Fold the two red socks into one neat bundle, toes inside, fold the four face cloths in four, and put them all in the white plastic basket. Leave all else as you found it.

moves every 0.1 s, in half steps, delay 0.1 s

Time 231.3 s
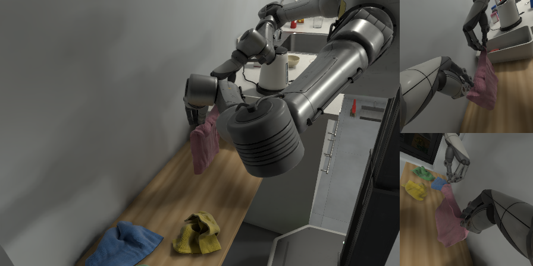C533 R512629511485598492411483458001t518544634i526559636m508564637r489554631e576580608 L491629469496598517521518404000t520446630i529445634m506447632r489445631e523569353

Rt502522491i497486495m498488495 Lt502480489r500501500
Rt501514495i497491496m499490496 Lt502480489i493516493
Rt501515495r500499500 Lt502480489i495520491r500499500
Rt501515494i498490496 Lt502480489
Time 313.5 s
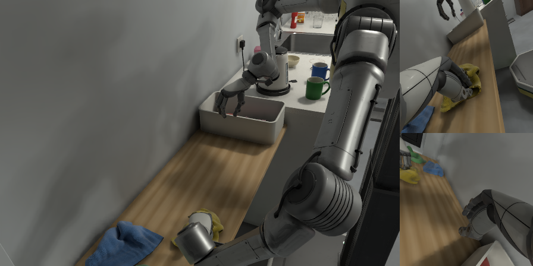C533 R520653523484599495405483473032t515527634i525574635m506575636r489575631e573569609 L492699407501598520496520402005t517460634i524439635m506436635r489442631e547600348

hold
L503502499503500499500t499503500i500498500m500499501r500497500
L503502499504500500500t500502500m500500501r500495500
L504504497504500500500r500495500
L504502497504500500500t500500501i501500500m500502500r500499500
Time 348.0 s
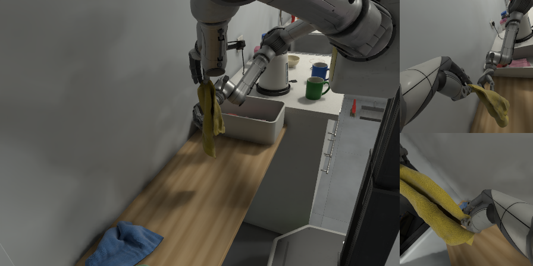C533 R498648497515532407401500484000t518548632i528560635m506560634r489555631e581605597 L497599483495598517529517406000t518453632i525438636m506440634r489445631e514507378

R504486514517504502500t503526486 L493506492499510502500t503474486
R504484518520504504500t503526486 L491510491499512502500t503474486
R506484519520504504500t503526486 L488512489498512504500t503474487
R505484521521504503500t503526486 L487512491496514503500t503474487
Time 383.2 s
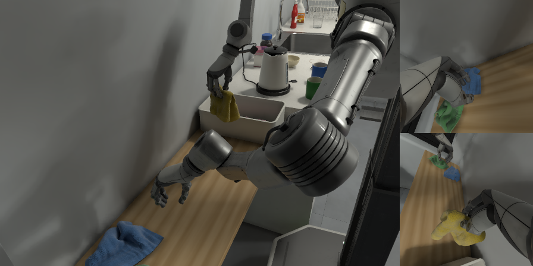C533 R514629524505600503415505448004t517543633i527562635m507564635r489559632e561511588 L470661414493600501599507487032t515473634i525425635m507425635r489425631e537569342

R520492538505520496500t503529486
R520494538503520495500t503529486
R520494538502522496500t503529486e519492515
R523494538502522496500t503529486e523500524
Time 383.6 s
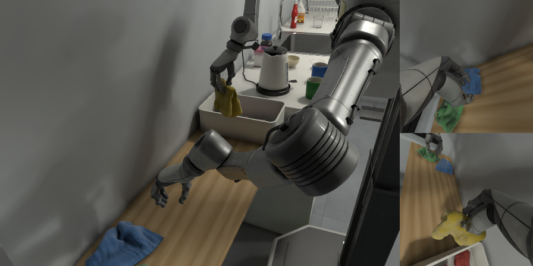C533 R517628532508600503408509461004t517543633i527562635m507564635r489559632e565508591 L470661414493600501599507487032t515473634i525425635m507425635r489425631e537569342

R524494540502522496500t503529486e524502527
R524496540502520496500t503529486m499488495e524504527
R524498540502520496500t503529486i495482493r500498499e526506528
R523498538502522496500t503529486e528510529
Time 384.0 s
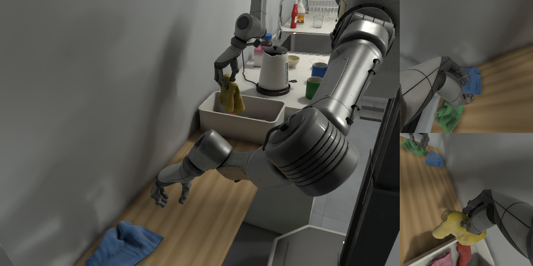C533 R522627540511599503404511475004t517543633i527562635m507564635r489559632e571509598 L470660414493600501599507487032t515473634i525425635m507425635r489425631e537569342

R523496538502522496500t503530486e530512532
R523498538502522496500t503530485i495482492e531516535
R524500540501522498500t503530485r500498500e534520537
R525502541501522498500t503530485i496481492e538524539
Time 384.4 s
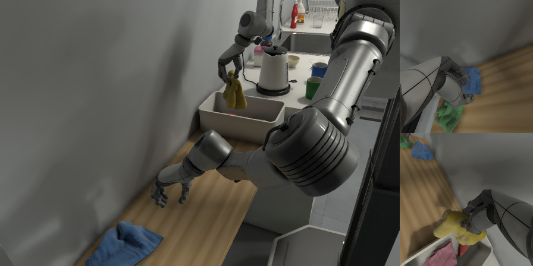C533 R526627548514599501401514491003t517543633i524562635m507563636r489558631e579512606 L470660414493600501599507487032t515473634i525425635m507425635r489425631e537569342

R529504543499522497500t503530485m499489495e542526539
R531506544499524497500t503530485e542530539
R531508544501524498500t503530485e543534537
R531510544501524498500t503530485e544536536
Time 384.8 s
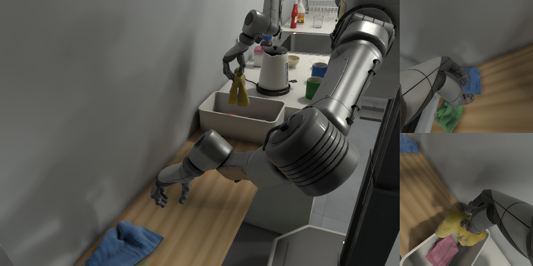C533 R532628557515599499402516508002t517543633i524561635m507562635r489556632e589519614 L470660414493600501599507487032t515473634i525425635m507425635r489425631e537569342

R531512542501524498500t503530485e545538534
R531512540501524498500t503530485e545538534
R531514535501522498500t503530485e541536529
R529516530500518500500t503530485
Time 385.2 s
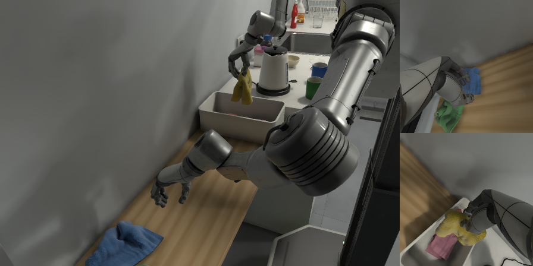C533 R538631565516599496404517524002t517543633i524561635m507562635r489556632e599527621 L470660414493600501599507487032t515473634i525425635m507425635r489425631e537569342

R529516523500516500500t503530485
R528516515501514498500t503530485
R527520508501510498500t503530485
R529524502500508500500t503530485
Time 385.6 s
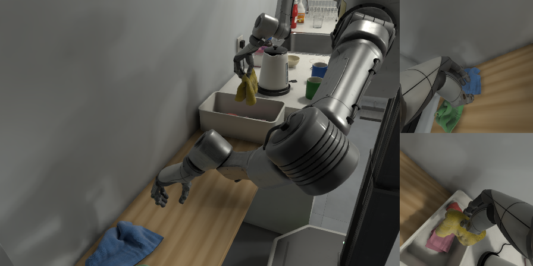C533 R543634569516598495408517535002t517544633i524561635m507562635r489556632e603531623 L470660414493600501599507487032t515473634i525425635m507425635r489425631e537569342

R532528499500508500500t503530485
R536534497500508500500t503530485e494522503
R540538494500506500500t503530485e480514496
R542538491500504500500t503530485e473510492
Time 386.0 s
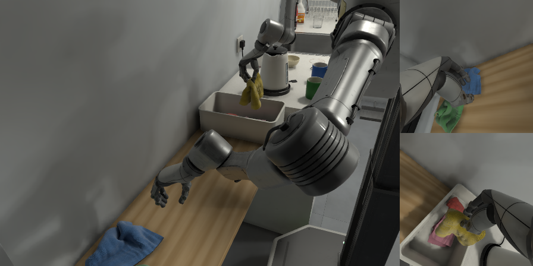C533 R550641569516599494410517539002t518544633i524561635m507562635r489556632e602536624 L470660414493600501599507487032t515473634i525425635m507425635r489425631e537569342

R542538489500504500500t503530485e472512494
R542538489500504500500t503530485e473518494
R541536488498504499500t503530485e476524494
R541534488499504497500t503530485e480528496
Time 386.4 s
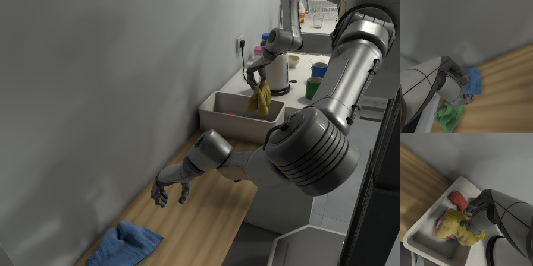C533 R558649566515599493411517542002t518544633i524561635m507562635r489556632e597540623 L470660414493600501599507487032t515473634i525425635m507425635r489425631e537569342

R535530490t503530485e486532497
R533526491500502500500t503530485e489528499
R527520492500502500500t503530485e490524497
R520514493t503530485e491514500
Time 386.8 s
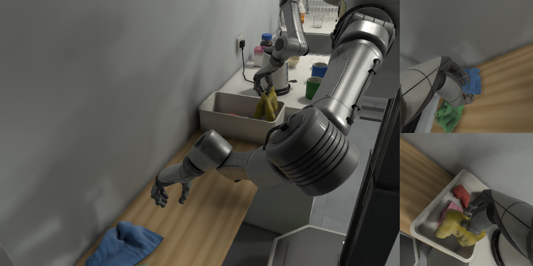C533 R565655564516598493412517543002t518544633i524561635m507562635r489556632e595546623 L470661414493600501599507487032t515473634i525425635m507425635r489425631e537569342

R511506497t503530485
Rt503530485
Rt503530485
Rt503530485
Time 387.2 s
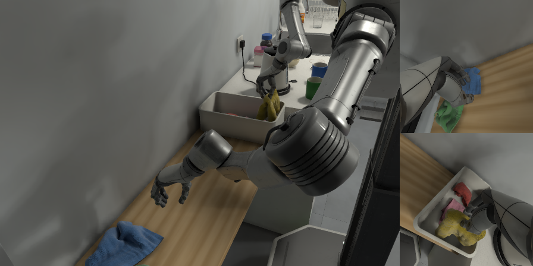C533 R567657563516598493412518544002t518544633i524561635m507562635r489556632e595547623 L470661414493600501599507487032t515473634i525425635m507425635r489425631e537569342

Rt503530485
Rt503530485
Rt503530485
Rt503530485
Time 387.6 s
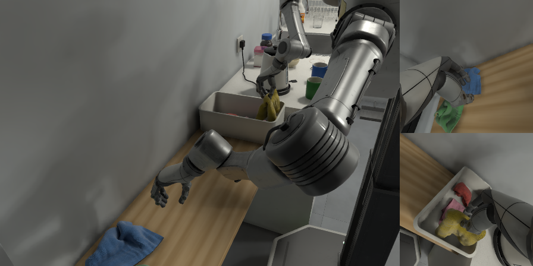C533 R566657563516598493412518544002t518544633i524561635m507562635r489556632e595547623 L470660414493600501599507487032t515473634i525425635m507425635r489425631e537569342

Rt503530485
Rt503530485
Rt503530485
R503502499t503530485
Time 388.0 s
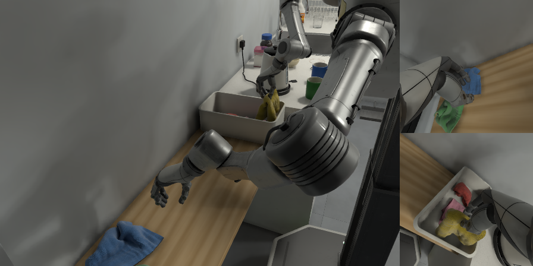C533 R566657563516598493412518544002t518544633i524561635m507562635r489556632e595547623 L470660414493600501599507487032t515473634i525425635m507425635r489425631e537569342

R503508499t503530485e506512506
R502514501t503530485e511522506
R501518503500502500500t503530485e512526507
R502520501498502499500t503530485e510524503 Le499504502
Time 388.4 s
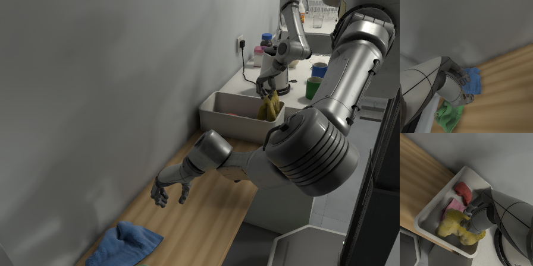C533 R566659563516598493412518544002t518544633i524561635m507562635r489556632e596551623 L470660414493600501599507487032t515473634i525425635m507425635r489425631e537569342

R504524502496502498500t503530485e508524502
R502522501496500498500t503530485e506518501 Le494494503
R502526501497500496500t503530485e506524501
R500522500498500495500t503530485e504522500
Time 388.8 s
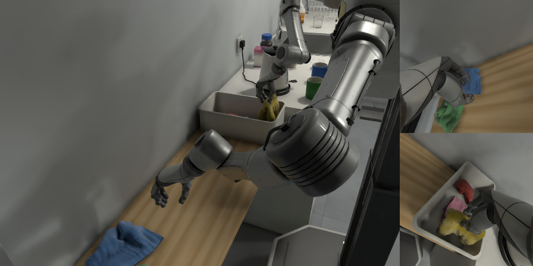C533 R567664563518598491412520544002t518544633i524561635m507562635r489556632e598555624 L470661414493600501599507487032t515473634i525425635m507425635r489425631e537569342

R500526500497500494500t503530485e504522500
R499526502495500493500t503530485e501516498
R498526504495502493500t503530485e498512499
R495524504494500490500t503530485e496508498
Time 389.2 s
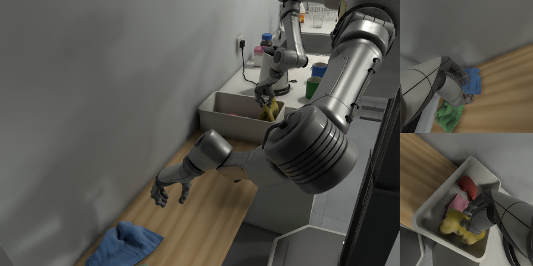C533 R566670564523597488414526543002t518544633i524561635m507562635r489556631e599560624 L470660414493600501599507487032t515473634i525425635m507425635r489425631e537569342

R493524505495500488500t503530485e495510497
R490520506495500488500t503530485e489502496
R487516507494500490500t503530485e487498495
R484510509494500490500t503530485e491500495
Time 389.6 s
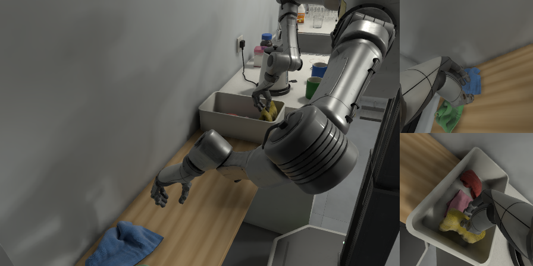C533 R564675564531594484416535542002t518544633i524561635m507562635r489556631e597560623 L470660414493600501599507487032t515473634i525425635m507425635r489425631e537568342

R480510512497502489500t503530485e490500497
R477510513496502491500t503530485e489500496
R475508512497500494500t503530485e489500496
R477508513t503530485e489500496
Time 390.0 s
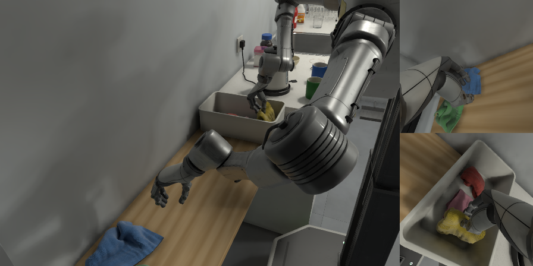C533 R560677567538591481419542541001t517544633i524561635m507561635r489556631e595561623 L470661414493600501599507487032t515473634i525425635m507425635r489425631e537569342

R480508512t503530485e483498493
R480508512500500500500t503530485e485498494
R481506510t503530485
R481508510t503530485
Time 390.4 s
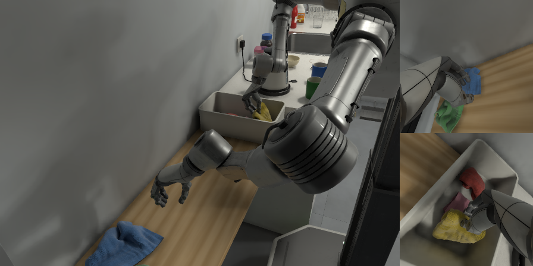C533 R555679569539590480419544540001t517544633i524561635m507561635r489556631e593561622 L470660414493600501599507487032t515473634i525425635m507425635r489425631e537568342

R481508510t503530485
R481508510t503530485
R480506512t503530485
R480508512501500503500t503530485
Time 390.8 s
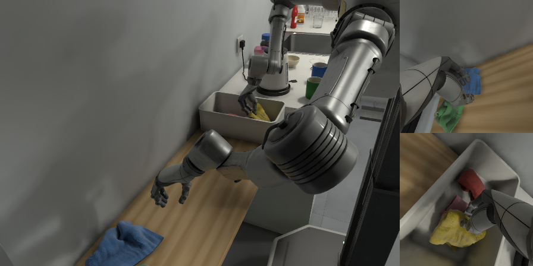C533 R550681571539590480420544540001t517544633i524561635m507561635r489556631e591561620 L470661414493600501599507487032t515473634i525425635m507425635r489425631e537568342

R481508510502500505500t503530485
R484510509504500509500t503530485
R484508509508500511500t503530485
R486508508507502513500t503530485
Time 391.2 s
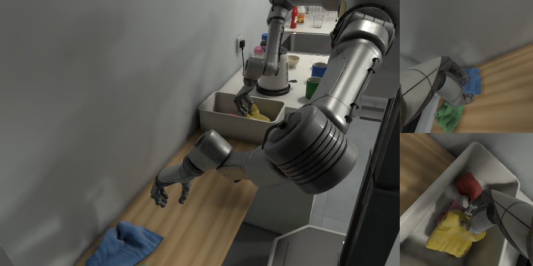C533 R546683573535592482418539541001t517544633i524561635m507561635r489556631e591564620 L470661414493600501599507487032t515473634i525425635m507425635r489425631e537568342

R487508507506502515500t503530485
R492508507505500512500t503530485
R493504505504500509500t503530485e499512497
R495502504t503530486
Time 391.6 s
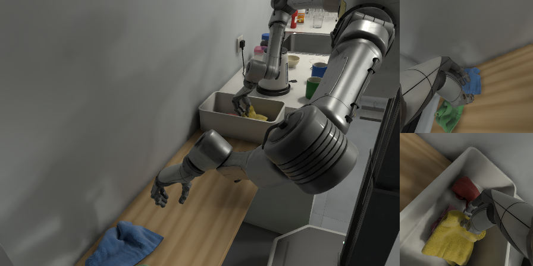C533 R543685575527595486415531543001t518544633i524561635m507562635r489556631e593568620 L470660414493600501599507487032t515473634i525425635m507425635r489425631e537568342

Rt503530486
Rt503530485m499489495
Rt503530485i498481491r500499500
Rt503530485
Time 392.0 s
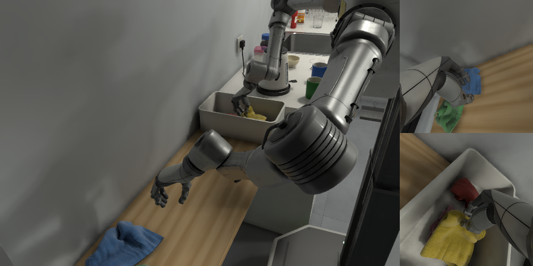C533 R542685575526596487415529543001t518544633i525561635m506561635r489556632e593568620 L470660414493600501599507487032t515473634i525425635m507425635r489425631e537568342

Rt503530485
R503498499t503530485i495482492
Rt503530485
Rt503530485
